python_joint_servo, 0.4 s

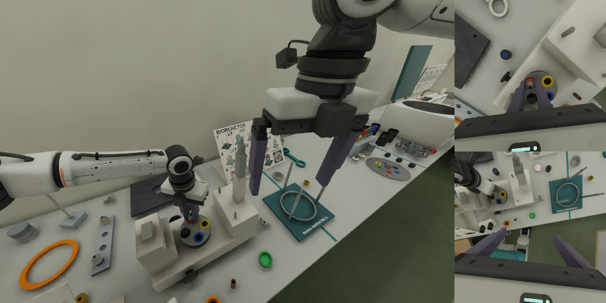R joints 132 43 -97 115 127 -97 72, 336 -162 1160, 0 0 -100, 0 -100 0, 128. L joints 92 19 -106 88 92 -74 45, 475 61 877, 1 0 -100, -40 -92 0, 24. Torso joints 387. Base. Head -9 35. Camera 157 -14 1373, 81 -13 -58, -16 -99 0
right.servo_j([2.296, 0.756, -1.685, 2.006, 2.211, -1.700, 1.263])
right.gripper.move(0.128)
left.servo_j([1.606, 0.330, -1.858, 1.542, 1.607, -1.294, 0.792])
left.gripper.move(0.024)
torso.move(0.387)
base.move(0.000, 0.000, 0.000)
head.move(-0.160, 0.616)

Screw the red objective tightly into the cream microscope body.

right.servo_j([2.297, 0.754, -1.684, 2.004, 2.213, -1.701, 1.262])
left.servo_j([1.601, 0.337, -1.850, 1.543, 1.605, -1.296, -0.076])
left.gripper.move(0.018)
